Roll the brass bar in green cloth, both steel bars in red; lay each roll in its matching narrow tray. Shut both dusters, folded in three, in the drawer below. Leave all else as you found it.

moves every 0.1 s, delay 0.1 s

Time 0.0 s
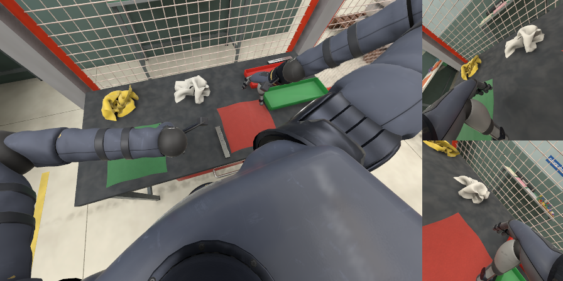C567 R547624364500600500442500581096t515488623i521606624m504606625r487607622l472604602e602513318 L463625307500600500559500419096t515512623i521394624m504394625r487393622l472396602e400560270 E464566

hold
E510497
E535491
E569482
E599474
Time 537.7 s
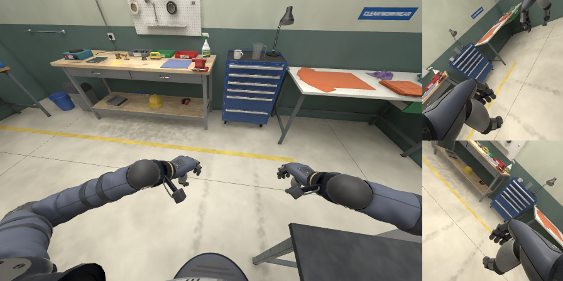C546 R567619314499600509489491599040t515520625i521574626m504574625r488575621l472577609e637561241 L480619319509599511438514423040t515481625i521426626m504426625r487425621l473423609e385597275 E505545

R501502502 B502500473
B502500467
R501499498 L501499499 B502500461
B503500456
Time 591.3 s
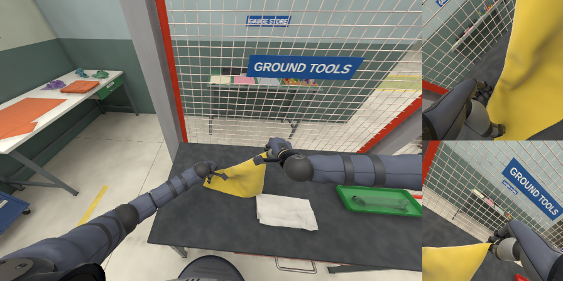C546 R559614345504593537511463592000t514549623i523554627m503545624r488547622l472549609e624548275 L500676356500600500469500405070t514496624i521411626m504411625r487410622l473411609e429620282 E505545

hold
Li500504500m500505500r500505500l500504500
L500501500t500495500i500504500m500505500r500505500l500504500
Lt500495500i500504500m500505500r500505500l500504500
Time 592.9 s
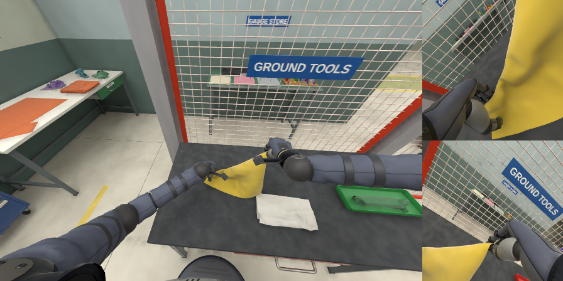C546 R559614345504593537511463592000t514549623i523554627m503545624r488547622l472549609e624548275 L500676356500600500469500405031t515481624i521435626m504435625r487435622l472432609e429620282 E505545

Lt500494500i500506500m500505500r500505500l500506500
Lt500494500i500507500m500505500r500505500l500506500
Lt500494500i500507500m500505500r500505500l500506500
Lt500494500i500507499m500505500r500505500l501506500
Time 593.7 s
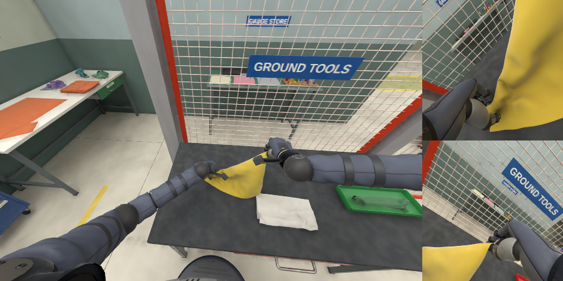C546 R559614345504593537511463592000t514549623i523554627m503545624r488547622l472549609e624548275 L500676356500600500469501405006t514470625i521450625m504447625r487447622l472446610e429620282 E505545

Lt501493500i500504499m500505500r500506500l500505500
Lt501493500m500505500
Lt501492500
Lt501489497i499504499m500504498
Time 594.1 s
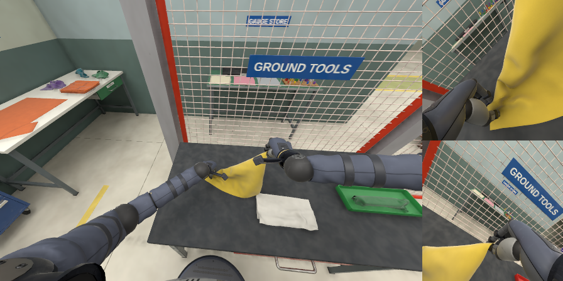C546 R559614345504593537511463592000t514549623i523554627m503545624r488547622l472549609e624548275 L500676356500600501469501405000t515466625i521451625m504451627r487452622l472451610e429620282 E505545

Lt503474490i498512495m501509495
Lt505463482i497520491m501512493
Lt505461480i498520490m501512493
hold
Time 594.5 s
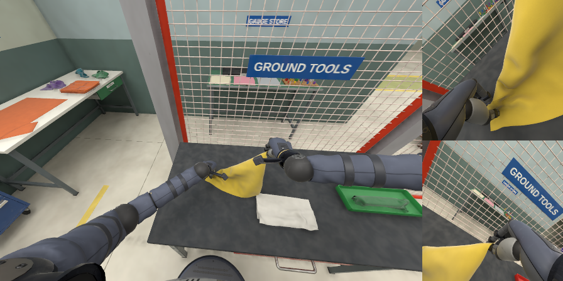C546 R559614345504593537511463592000t514549623i523554627m503545624r488547622l472549609e624548275 L500676356500600501469501405000t515464625i521452625m507451626r487453622l472451610e429620282 E505545

hold
hold
hold
hold
hold
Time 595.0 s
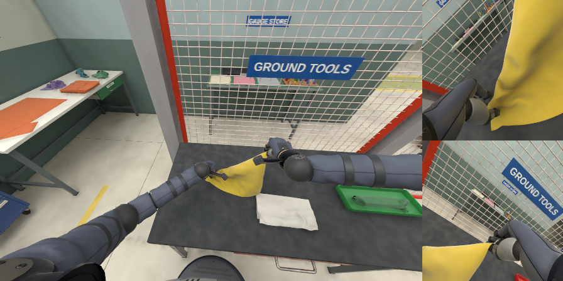C546 R559614345504593537511463592000t514549623i523554627m503545624r488547622l472549609e624548275 L500676356500600501469501405000t515464625i521451625m508451626r487453622l472451610e429620282 E505545

hold
hold
hold
hold
hold
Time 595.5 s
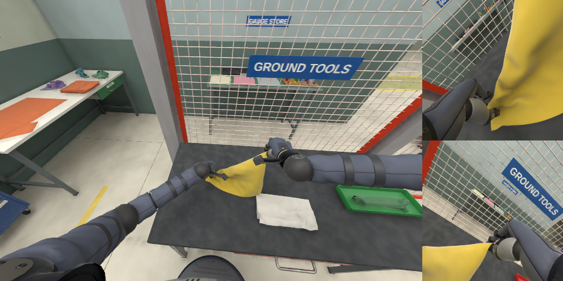C546 R559614345504593537511463592000t514549623i523554627m503545624r488547622l472549609e624548275 L500676356500600501469501405000t515464625i521451625m508451626r487453622l472451610e429620282 E505545

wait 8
L499495500501500500500
L498487499
L496481499502500499500
L494477499503500499500
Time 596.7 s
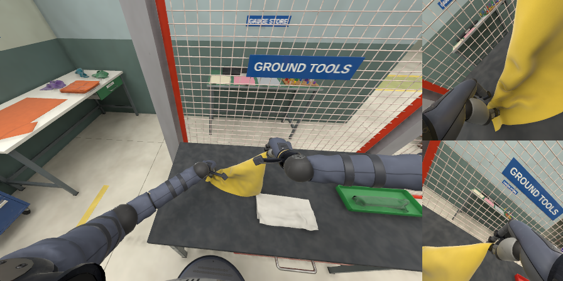C546 R559614345504593537511463592000t514549623i523554627m503545624r488547622l472549609e624548274 L499672355501600502469502405000t515464625i522451625m508451626r487453622l472451610e427620281 E505545

L493476498503500499500
L492477498503501499500
L490479499503502499500
L488480500502502499500
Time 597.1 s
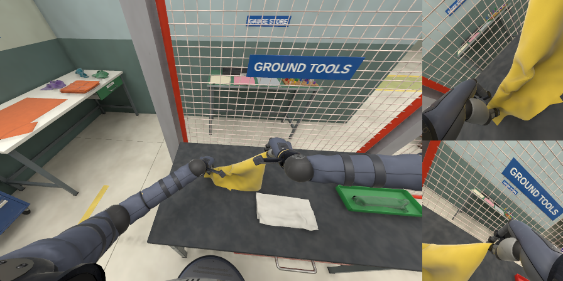C546 R559614345504593537511463592000t514549623i523554627m503545624r488547622l472549609e624548275 L496663355502600507468507405000t515464625i522451625m508451626r487453622l472451610e422619281 E505545

L489483499502501499500e484493502
L491487499502501499500e487494501
L495494500
hold
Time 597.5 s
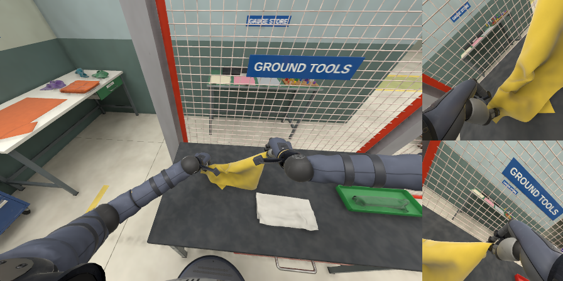C546 R559614345504593537511463592000t514549623i523554627m503545624r488547622l472549609e624548275 L492656355504599510466511406000t515464625i522451625m508451626r487453622l472451610e416617281 E505545

hold
hold
hold
hold
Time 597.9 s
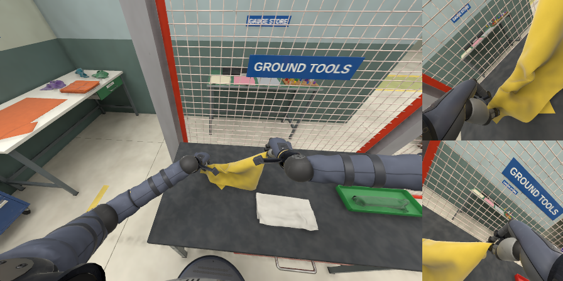C546 R559614345504593537511463592000t514549623i523554627m503545624r488547622l472549609e624548275 L491655355504599510466511407000t515463625i522451625m508451626r487453622l472451610e415617280 E505545

hold
hold
hold
hold
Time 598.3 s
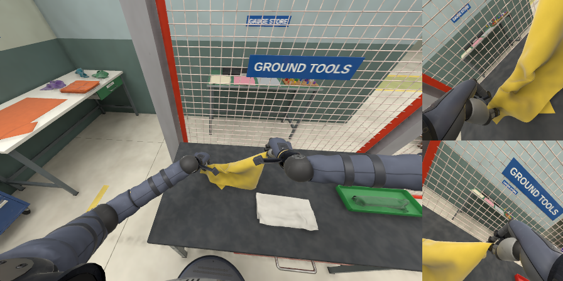C546 R559614345504593537511463592000t514549623i523554627m503545624r488547622l472549609e624548275 L491655355504599510466511407000t515463625i522451625m508451626r487453622l472451610e415617281 E505545

hold
hold
hold
hold
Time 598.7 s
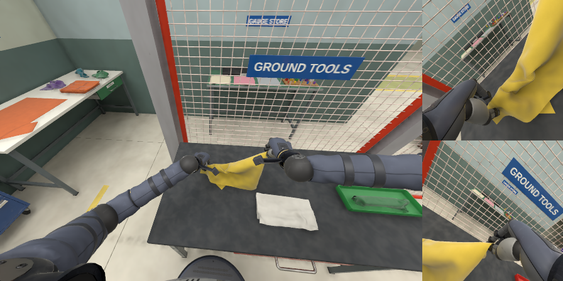C546 R559614345504593537511463592000t514549623i523554627m503545624r488547622l472549609e624548275 L491655355504599510466511407000t515463625i522451625m508451626r487453622l472451610e415617281 E505545

hold
R498499500 L495494499
R496498499500499500500 L490487498501500500500
R495498499 L486483497503499499500
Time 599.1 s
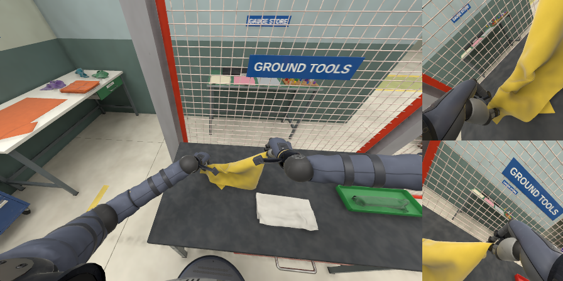C546 R559614345504593537511463592000t514549623i523554627m503545624r488547622l472549609e623548275 L490654355504599510466511407000t515463625i522451625m508451626r487453622l472451610e413616280 E505545

R494497499499499500500 L484481497503499499500
R494497498499499500500 L484480497503499499500
R494498498499499500500 L484480497503499499500
R494498499499499500500 L484480496503499499500
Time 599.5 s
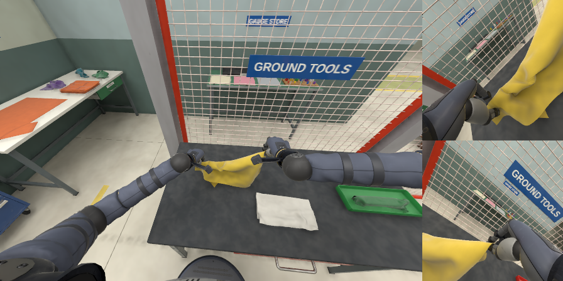C546 R556613344504593536509464593000t514549623i523554627m503545624r488547622l472549609e623547276 L483645354505599515468516407000t515463625i522451625m508451626r487453622l472451610e406614278 E505545

R494498499 L483480496503499499500
R494498498500499500500 L483480496503500499500
R494498498499498500500 L483480497503500499500
R494498498 L484480496503499499500
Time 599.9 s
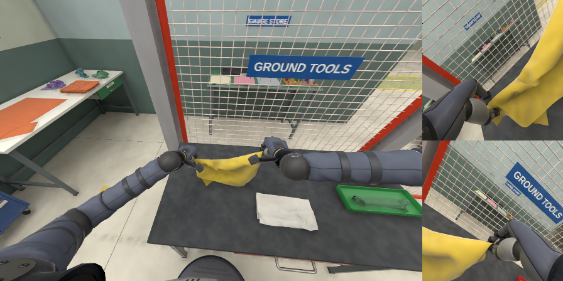C546 R554612344503594535508465593000t514549623i523554627m503545624r488547622l472549609e622547278 L476636352507598520469521407000t515463625i522451625m508451626r487453622l472451610e398610275 E505545

R494498498499499501500 L483480496503499499500
R494498497499499501500e497496503 L483481496502499499500
R493498497499498500500e496495504 L483481495502499499500
R493498497 L483481495503499499500
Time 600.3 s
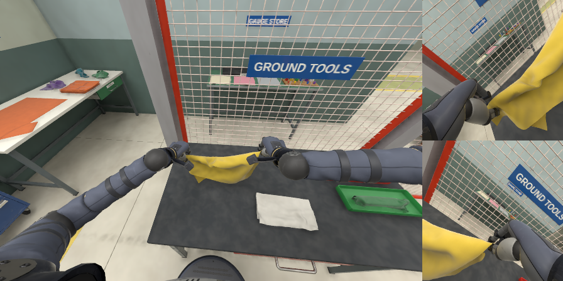C546 R551611343502594534506466594000t514549623i523554627m503545624r488547622l472549609e621546279 L469628351508597524470525408000t515463625i522451625m508451626r487453622l472451610e393607273 E505545

R493498497499499500500 L483481495503499499500
R494499497499499500500 L483481495503499499500e482484493
R494499497499498500500 L483481495502499499500
R493499497 L483481494502499499500
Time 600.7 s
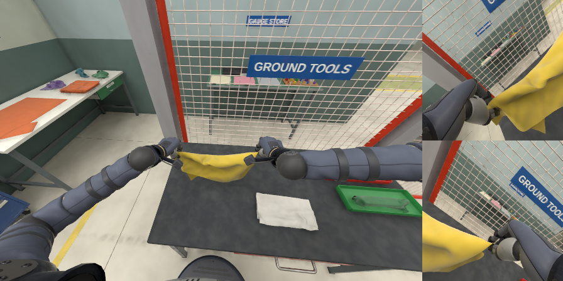C546 R548611342501595533504467594000t514550623i523554627m503545624r488547622l472549609e619545280 L461619349509595529472530409000t515463625i522451625m508451626r487453622l472451610e383599269 E505545

R493499497499499500500 L484482494502499499500
R494499496499499500500 L486485495502499500500
R496499497 L489489497502500500500
L495494498
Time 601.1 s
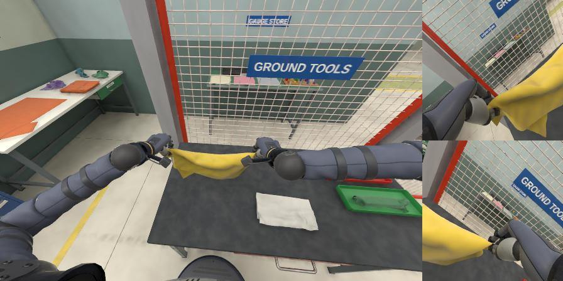C546 R545610340501595531502469595000t514550623i523554627m503545624r488547622l472549609e618545282 L455612347509594532474533409000t515463625i522451625m508451626r487453622l472451610e378594266 E505545

R500500500
hold
hold
hold
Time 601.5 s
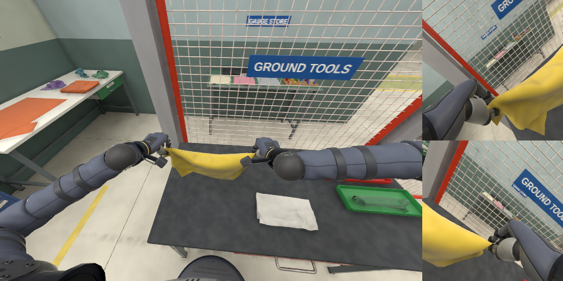C546 R545610340501595531502469595000t514550623i523554627m503545624r488547622l472549609e618545282 L453610346509594533474534410000t515463625i522451625m508451626r487453622l472451610e377593264 E505545

R500500500500499500500
hold
L500500500
hold
